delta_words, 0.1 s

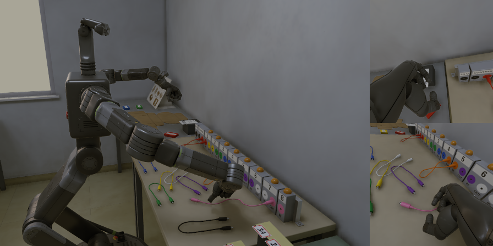R 109 608 975, -42 88 20, 43 0 90, 11, tips 18 28 106, 17 66 108, 6 43 74, -10 40 66, -22 39 59. L -58 419 1771, 20 95 -25, -78 0 -62, 13, tips 17 -27 107, 18 -67 108, 6 -43 74, -10 -41 66, -22 -39 59. Base. Camera 652, 0 30 95, 100 -1 0

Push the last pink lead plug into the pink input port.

R left 3 up 3 away 2 open 1t500500500i500500500m500500500r500500500l501500499 L right 0 tipaway 0 open 1t500500500i500500500m500500500r500500500l500500499 B500500500
